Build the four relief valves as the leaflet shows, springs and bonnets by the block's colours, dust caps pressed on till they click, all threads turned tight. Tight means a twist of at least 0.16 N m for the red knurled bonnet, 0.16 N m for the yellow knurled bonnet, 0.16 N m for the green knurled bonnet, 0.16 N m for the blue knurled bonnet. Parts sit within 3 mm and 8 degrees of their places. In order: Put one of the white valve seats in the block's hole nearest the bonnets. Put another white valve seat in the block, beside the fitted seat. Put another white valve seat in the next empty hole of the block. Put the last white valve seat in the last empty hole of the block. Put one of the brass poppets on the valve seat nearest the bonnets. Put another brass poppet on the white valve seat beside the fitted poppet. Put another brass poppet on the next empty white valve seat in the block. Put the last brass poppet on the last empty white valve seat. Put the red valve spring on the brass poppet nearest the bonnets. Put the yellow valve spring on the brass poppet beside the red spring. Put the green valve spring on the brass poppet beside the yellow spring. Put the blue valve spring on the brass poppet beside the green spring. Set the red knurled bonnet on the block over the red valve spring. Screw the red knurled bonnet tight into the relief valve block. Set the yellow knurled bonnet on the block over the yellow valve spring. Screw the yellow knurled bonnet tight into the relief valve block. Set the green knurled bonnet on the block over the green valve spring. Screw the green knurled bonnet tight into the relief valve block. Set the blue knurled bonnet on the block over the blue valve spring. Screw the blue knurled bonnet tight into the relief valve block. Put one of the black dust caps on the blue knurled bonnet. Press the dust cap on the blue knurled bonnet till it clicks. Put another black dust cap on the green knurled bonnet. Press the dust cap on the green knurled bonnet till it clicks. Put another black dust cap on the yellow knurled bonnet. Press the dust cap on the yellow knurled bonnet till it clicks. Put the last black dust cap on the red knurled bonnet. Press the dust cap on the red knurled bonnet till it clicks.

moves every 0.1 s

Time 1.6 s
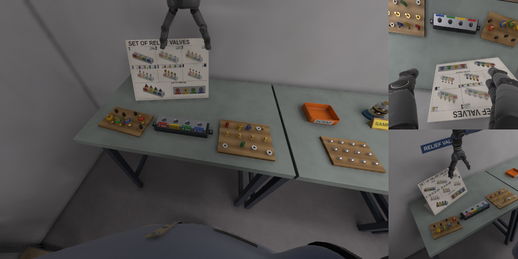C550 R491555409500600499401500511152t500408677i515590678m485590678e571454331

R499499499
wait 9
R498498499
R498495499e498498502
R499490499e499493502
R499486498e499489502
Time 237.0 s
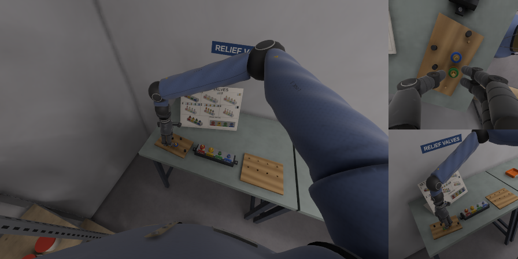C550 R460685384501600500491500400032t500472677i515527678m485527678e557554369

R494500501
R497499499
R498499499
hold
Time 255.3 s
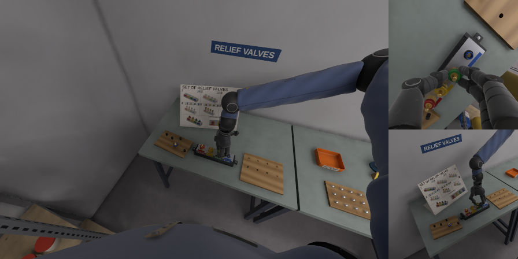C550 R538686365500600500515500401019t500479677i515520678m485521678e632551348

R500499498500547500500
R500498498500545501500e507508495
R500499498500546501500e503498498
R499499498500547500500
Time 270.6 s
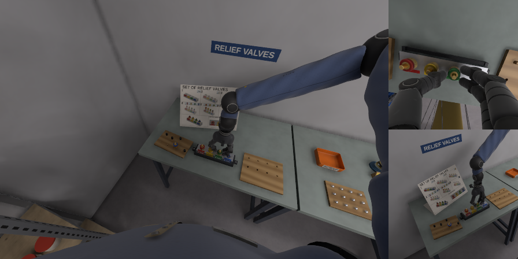C550 R537685364500600500599500488028t500474677i515524678m485525678e627539351

R499500498500451499500e495491502
R499501498500451500500
R499501499500451500500e494489502
R500501498500453500500
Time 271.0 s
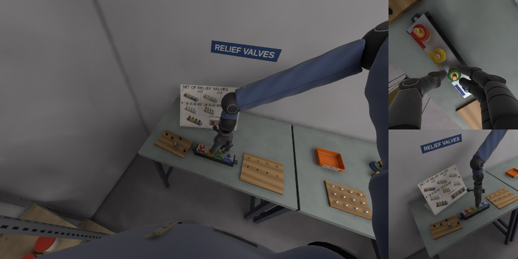C550 R538686364500600500582500557028t500474677i515524678m485525678e624534352

R499499499500461500500
R499499499500470499500
R499498499500484500500
R499499498500495500500
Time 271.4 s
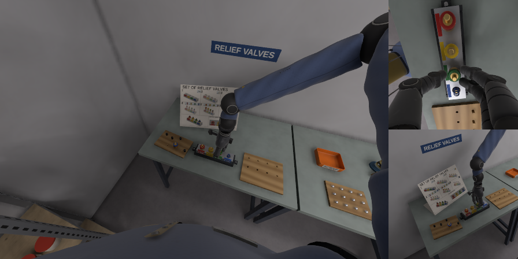C550 R538686364500600500550500587028t500474677i515524678m485525678e622531353

hold
R499499499
R499499499500501500500t500506500i500494500m500494500
hold
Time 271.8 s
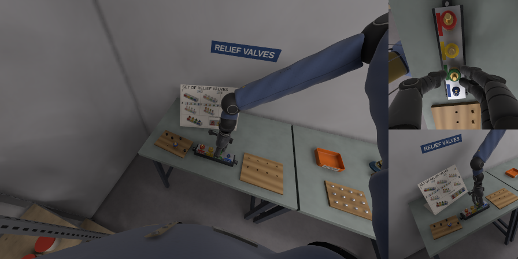C550 R538686364500600500550500587026t500475677i515523678m485524678e622532353

R499499499500502500500t500506500i500494500m500494500
R499499499500503500500t500503499i500498499m500498499
R498499499500508500500t500507497i500495498m500495498e500501500
R498499499500519500500t500510496i500493497m500493497e506510498
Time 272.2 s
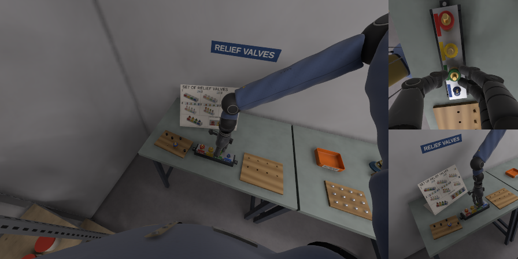C550 R538686364500600500555500584021t500478677i515521679m485521679e622532353

R498499500500530500500t500510496i500492497m500492497e517527494
R499499500500540500500
R499498500500547500500
R499498500500549500500
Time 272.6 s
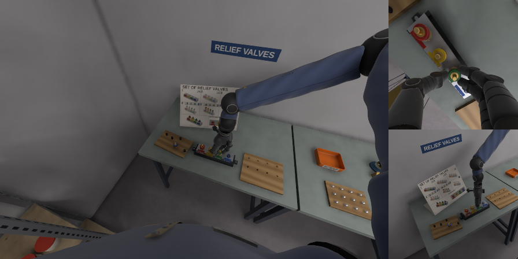C550 R537686364500600500591500542019t500479677i515521678m485521678e627541351

R499498500500550500500
R499498500500550500500e508512496
R499498500501550500500
R500498500501549500500
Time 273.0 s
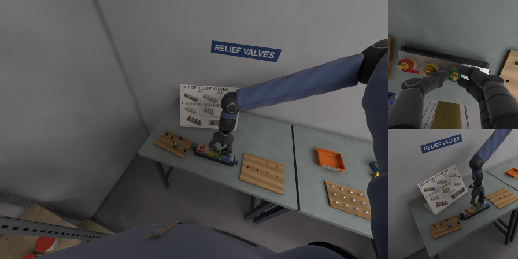C550 R537686364500600500596500471019t500478677i515520678m485520678e630546349

R500498499500549500500
R500498499500549500500
R500498499500549500500e507509497
R500498499500549501500
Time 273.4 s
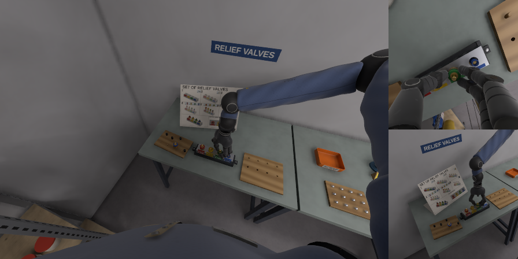C550 R538686364500600500552500414019t500478677i515520678m485520678e632551348

R500498499500549500500
R500498499500548500500e501502499
R500498498500547500500
R499498498500547500500e503504498
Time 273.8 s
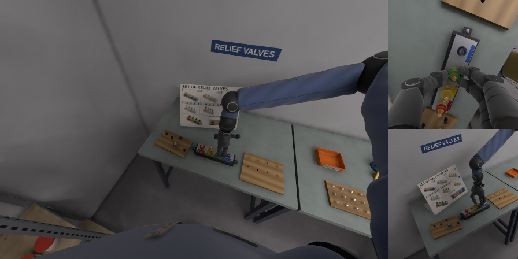C550 R538685364500600500483500401019t500478677i515520678m485520678e634553347

R500498498500548501500
R500498498500549501500
R499498498500549500500e506511496
R499498498500549500500
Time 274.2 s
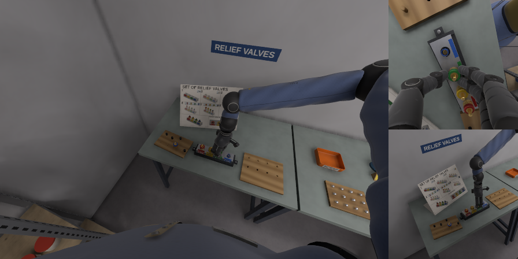C550 R538686364500600500422500437019t500478677i515520678m485520678e636558345

R499498498500543500500e503508497
R499498498500535500500
R499498499500521500500
R499498499500508500500
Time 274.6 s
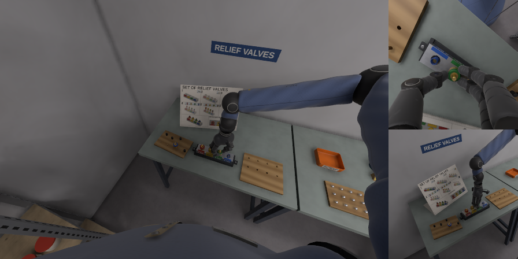C550 R538687364500600500402500482019t500478677i515520678m485520678e636561345

hold
R499498499500500500500
Rt500509496i500495498m500495498
R499497499t500504498i500498499m500498499
R498495499500498500500t500499500i500501500m500501500
R498494499500490500500t500498500i500501500m500501500
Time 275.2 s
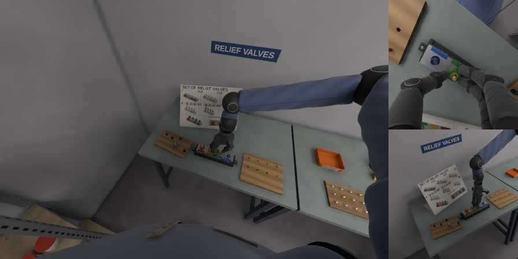C550 R538686364500600500401500483021t500477677i515521678m485521678e636561345

R498495499500480500500t500497500i500503500m500503500
R499498499500468500500t500497500m500503500e498493501
R499500500500458499500
R499500500500453499500e497489503
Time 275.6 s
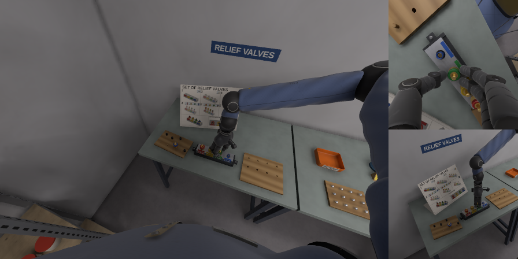C550 R538685364500600500418500442027t500474677i515524678m485524678e635558346

R498501500500451500500i500501500
R498500500501451500500
R498500499501451500500e498492503
R498499499500451499500
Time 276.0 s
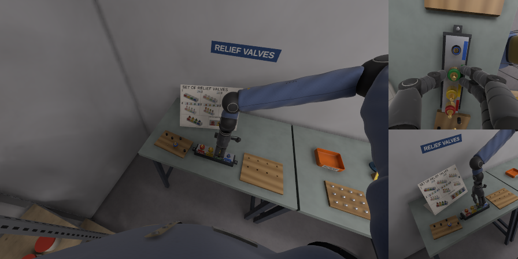C550 R538686364500600500477500403028t500474677i515524678m485524678e634553347

R498499499500451499500
R498498500500451500500e498490502
R498497499500451500500
R498495498500451499500e495486503
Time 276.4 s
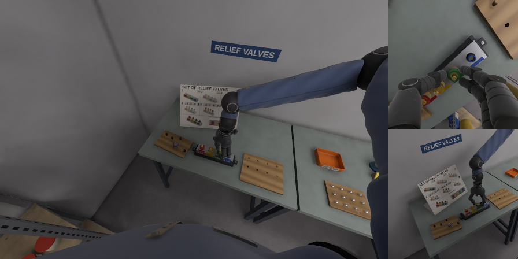C550 R538686365500600500548500412028t500474677i515525678m485524678e632549348

R498495498500451499500e497486502
R499496499500451500500e497488501
R499499499500451500500e497490501
R499499498500451500500
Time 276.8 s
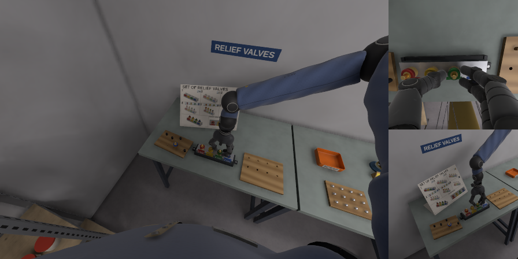C550 R538684364500600500594500466028t500474677i515525678m485524678e629542350

R498499498500451500500
R498500498501451500500e495489502
R499501498501451499500
R499501499500451499500
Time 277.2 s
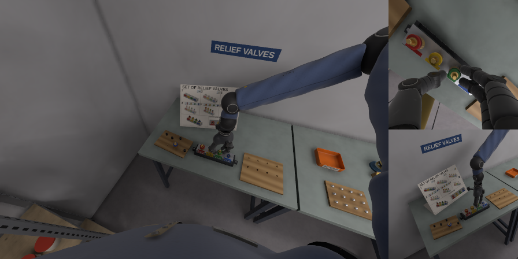C550 R537685364500600501593500538028t500474677i515525678m485524678e626538351

R500501499500452499500e495491502
R500500499500459500500
R499500498500468500500
R499500498500482500500
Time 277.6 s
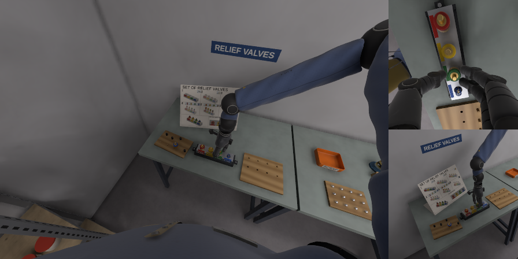C550 R538686364500600500555500584028t500474677i515525678m485524678e624535352

hold
R499498500500499500500
hold
hold
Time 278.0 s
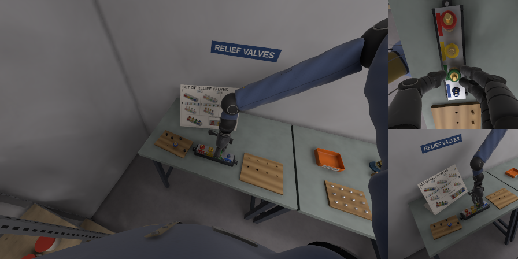C550 R538686364500600500549500587028t500474677i515525678m485524678e623534352

R499499499500501500500t500505500i500496500m500496500
R499499499500502500500i500495500m500495500
R499499499500503500500t500505500i500495500m500495500
R499499499500506500500t500501500i500495500m500500499
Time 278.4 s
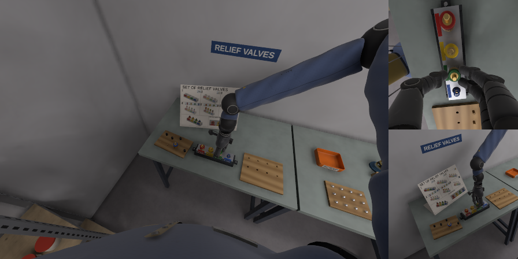C550 R538686364499600500551500586022t500477677i515521678m485522679e624535352

R499499499500516500500t500503499i500498499m500497499e502503499
R499499499500528500500t500507497i500496498m500494498
R498499499500538500500t500508497
R499499499500545500500t500508497i500495498
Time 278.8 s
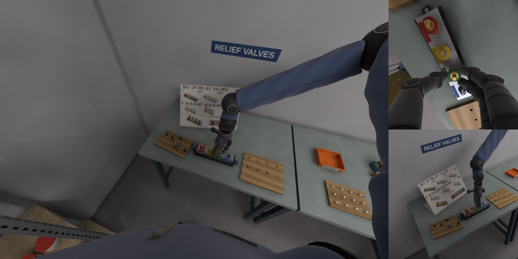C550 R538686364500600500579500561020t500478676i515520678m485521678e625537351

R499498500500548500500t500508497i500494498m500494498e507514497
R499499500500549500500t500509497m500493498
R499499499500549500500t500510497i500493498e507512497
R499498499500549500500
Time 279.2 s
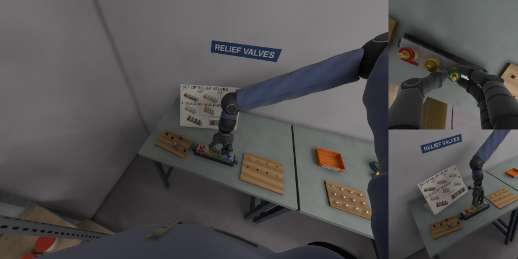C550 R537686364500600500600500494019t500478676i515520678m485520678e628542350

R499498499500549500500
R500499499500548500500i500494498
R500499499500548500500
R500498499500549501500e507510496
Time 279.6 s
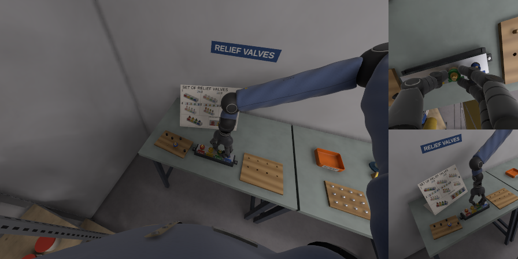C550 R538687364500600500571500429019t500478677i515520678m485520678e631549349

R500498499500549500500
R499499499500549500500
R499499498500548500500
R500498498500548500500e506510496
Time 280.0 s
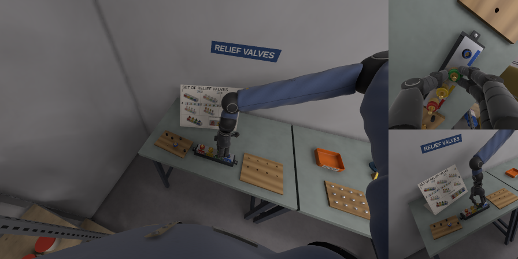C550 R538687364500600500506500400019t500478677i515520678m485520678e633553347

R500499498500548500500
R499499498500549500500
R499498498500549500500e506510496
R499499498500549500500
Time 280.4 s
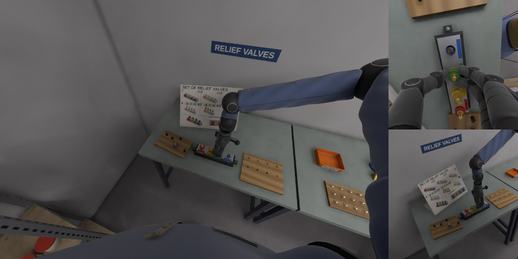C550 R538687364500600500439500421019t500478677i515520678m485520678e635557346

R499499498500548500500
R499498498500543501500e506508495
R499498498500534500500
R499498499500521500500
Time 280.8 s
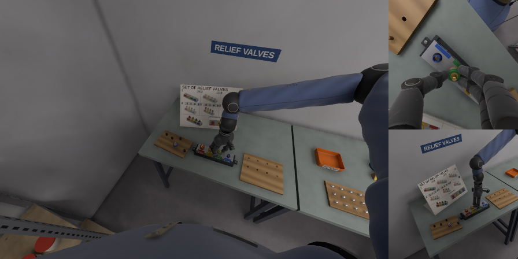C550 R538687364500600500404500471019t500478677i515519678m485521678e636560345

R498499499500509500500
hold
R499499499
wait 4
Ri500495498
R499496500500500500500t500505498i500498499m500497499
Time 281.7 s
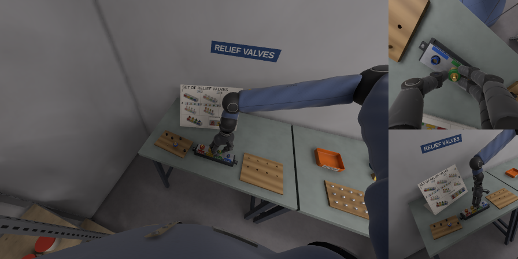C550 R538687364500600500402500478019t500478677i515519678m485521678e636561345

R498494500500497500500t500499500i500501500m500501500
R498494500500489500500t500498500i500501500m500501500
R498496500500479500500t500497500i500502500m500503500
R499499499500466499500t500497500i500503500
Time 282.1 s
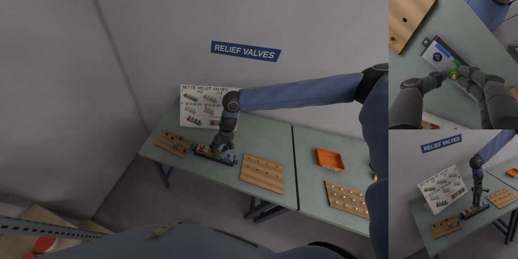C550 R538685364500600500407499463023t500476677i515521678m485522678e636560345

R499501500501457499500e499491502
R498501500501453500500
R498501499500451500500
R498501499500450499500i500501500e496492503
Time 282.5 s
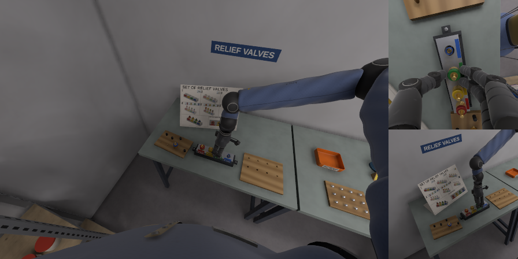C550 R538686364500600500451500413028t500474677i515524678m485525678e635556346

R498500500500450499500
R498500500500450500500
R499500499500450500500
R499499498500451500500e496487503
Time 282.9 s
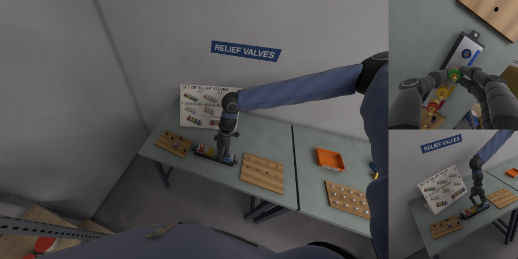C550 R538687365500600500523500403028t500474677i515525678m485525678e633552347

R498499498500453500500
R498499499500461500500
R498499499500472500500
R499498499501486500500
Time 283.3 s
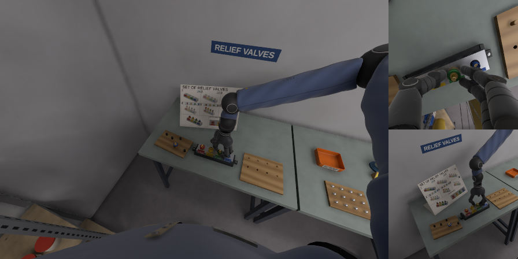C550 R538687364500600499572500431028t500474677i515525678m485525678e631548349

R499499499
R499499499500500500500
hold
hold
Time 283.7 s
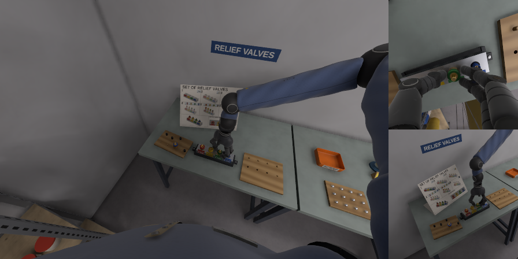C550 R538687364499600500575500433028t500474677i515525678m485525678e631548349

Rt500506500i500495500m500494500
hold
Rt500506500i500495500m500494500
Rt500502499i500499500m500499499
Rt500508497i500496499m500494498
Rt500516494i500490497m500489496
Rt500522491i500485494m500484494
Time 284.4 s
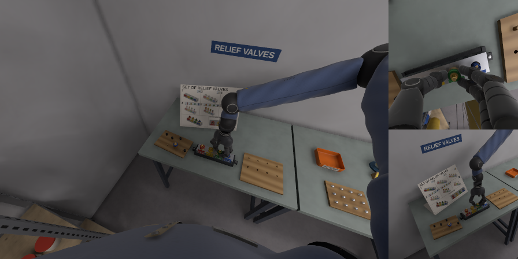C550 R537687364499600500574500433019t500478677i515520678m485520678e631548349

Rt500521491
R499499499500504499500t500521491m500484494
R500498499500514499500i500486495
R500498499500522500500e504504498
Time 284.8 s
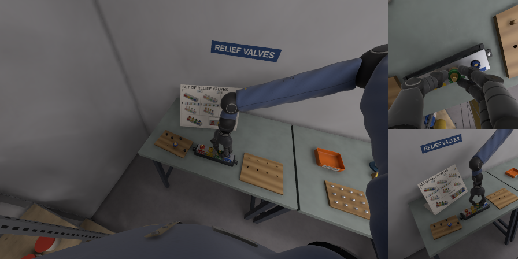C550 R538687364500600500565500424018t500479677i515519678m485520678e631549349

R500499499500522500500
R500499498500521500500
R499498498500523500500
R499498498500524500500
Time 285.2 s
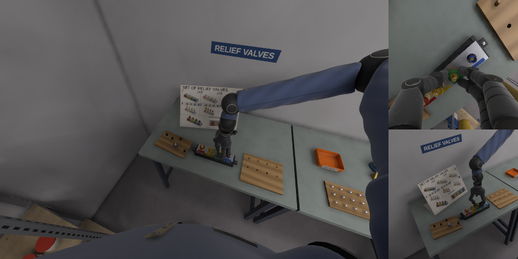C550 R538688364500600500537500407018t500479677i515518677m485520678e632552348

R499499499500492500500
hold
hold
hold
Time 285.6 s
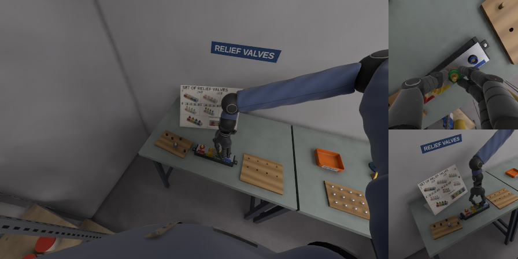C550 R538688365500600500547500412018t500479677i515519678m485520678e632552348

hold
Rt500511496i500493498m500491497
Rt500501500i500499500m500499500
Rt500499500i500501500m500501500
Rt500498500i500503500m500503500
Rt500497500i500504500m500504500
Rt500495500i500506500m500506500
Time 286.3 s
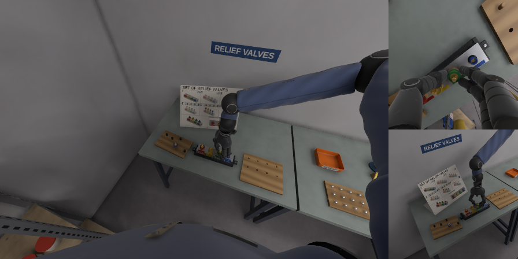C550 R538688365500600500547500412024t500476677i515522678m485523678e632552348

Rt500495499i500505500
hold
Rt500499500m500501500
hold
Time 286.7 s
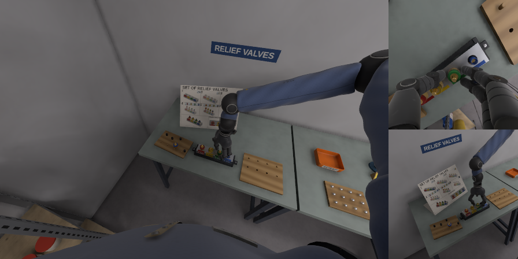C550 R538688365500600500547500412033t500471677i515527678m485527678e632552348

R499494499
R498486499e501490499
R493476500e498483501
R482466503e489478506
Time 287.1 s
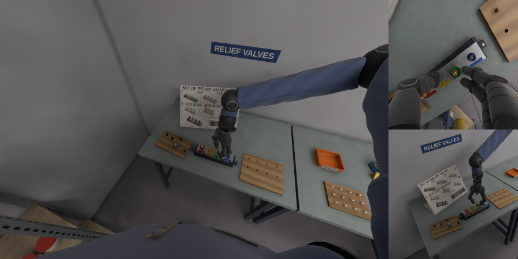C550 R536682365500600500547500412033t500471677i515527678m485527678e631548348

R468468507
R451482512
R441497515
R437507515e443510526
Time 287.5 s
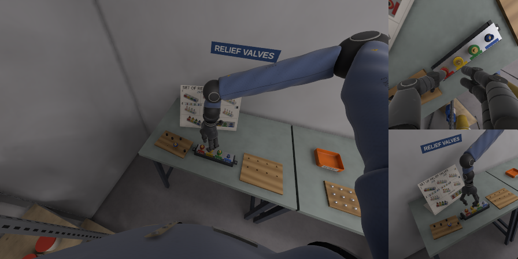C550 R516675371500600499548499412033t500471677i515527678m485527678e616544357

R438511514e442511524
R438511514
R439509515
R441513513
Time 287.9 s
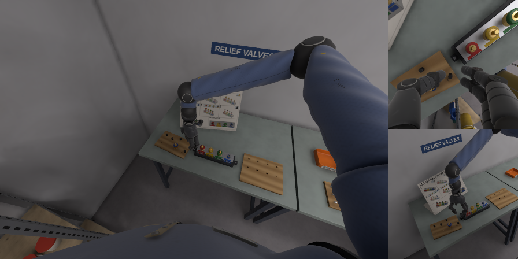C550 R490681377500600499548499412033t500471677i515527678m485527678e590550366

R446510512
R454508511
R465506508
R475504505e475505503
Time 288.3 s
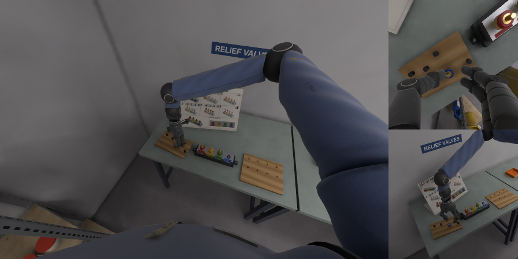C550 R472685381500600499548499412033t500471677i515527678m485527678e572555369

R484502503
R490501501
R495500500
R497500500
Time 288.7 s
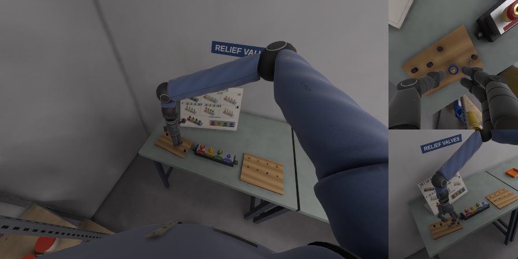C550 R469685382500600500548500412033t500471677i515527678m485527678e567554369

hold
R499499499
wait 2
R499505500
R500512500
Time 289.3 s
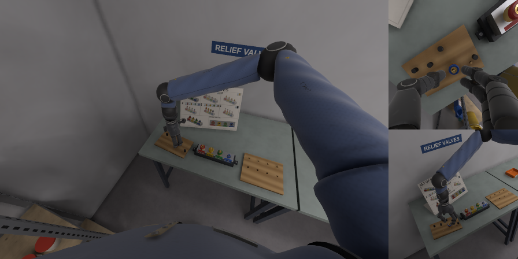C550 R469686382500600500548500412033t500471677i515527678m485527678e567555369

R500516499
R500517499501500499500
R499514499
R499508499
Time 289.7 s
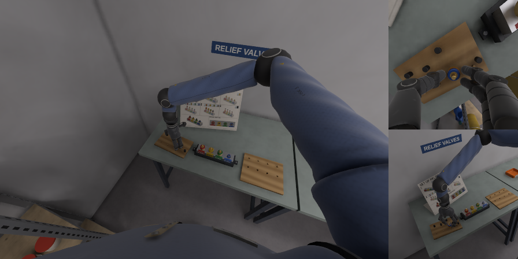C550 R469693382501600500547500412033t500471677i515527678m485527678e565560369

R499502499
R499500499
hold
hold
Rt500506500i500495500m500494500
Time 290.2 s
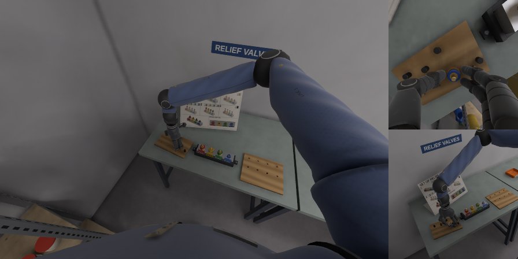C550 R469694382501600500547500412033t500471677i515527678m485527678e565560369

hold
Rt500506500m500494500
Ri500495500m500494500
Rt500500499i500495500m500499499
